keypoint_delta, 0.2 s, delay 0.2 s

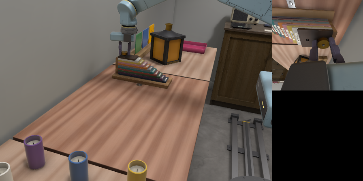R -22 339 1082, 0 100 -1, -100 0 8, 27. Base. Camera 459, 2 44 90, 100 -5 0

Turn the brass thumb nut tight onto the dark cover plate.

R499500497486500488512500510 B500500500
